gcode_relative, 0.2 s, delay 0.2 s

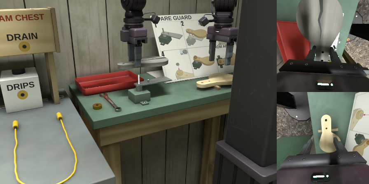R 342 -265 113, 0 1 -100, 100 7 0, 70. L 412 52 123, 0 0 -100, -100 -3 0, 44. Base. Camera -378 377 330, 86 -37 -35, -40 -92 -2

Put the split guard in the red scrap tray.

T1 G91 G1 X2.1 Y2.4 Z-5.4 A0.0 B-0.4 C22.5 S70.0
T2 G91 G1 X34.8 Y24.2 Z-10.8 A0.0 B0.0 C0.0 S33.7
